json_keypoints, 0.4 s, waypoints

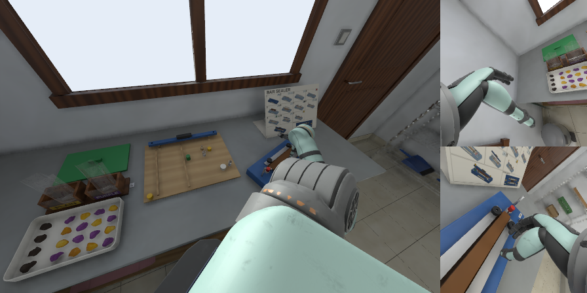R 59 -706 902, 0 1 -100, -26 -97 -1, 34, tips 13 16 105, 20 63 105, 6 62 106. L 386 328 1344, 0 0 -100, -100 0 0, 81, tips 13 10 103, 18 -89 104, 3 -90 105. Base. Head -52 44. Camera 69 -65 1449, 41 -57 -72, -79 -62 4
{"right": {"points": [59.4, -707.5, 1021.8, 66.3, -680.5, 902.1, 52.4, -732.4, 901.6], "thumb": [12.9, 16.1, 104.7], "index": [19.9, 62.6, 105.1], "middle": [5.5, 62.3, 105.7]}, "left": {"points": [385.4, 327.7, 1464.5, 335.2, 327.6, 1344.4, 435.8, 327.6, 1344.5], "thumb": [12.7, 10.4, 103.3], "index": [17.8, -89.1, 104.2], "middle": [3.4, -89.6, 105.2]}, "base": [0.0, 0.0, 0.000], "head": [-0.906, 0.767]}

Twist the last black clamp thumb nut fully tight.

{"right": {"points": [47.8, -758.0, 1024.1, 47.6, -730.8, 904.2, 48.8, -784.6, 904.0], "thumb": [13.3, 15.3, 104.4], "index": [19.8, 62.4, 105.0], "middle": [5.5, 61.8, 105.7]}, "left": {"points": [385.8, 328.2, 1464.3, 335.4, 328.1, 1344.3, 436.0, 328.0, 1344.2]}, "base": [-0.2, 0.2, 0.000]}
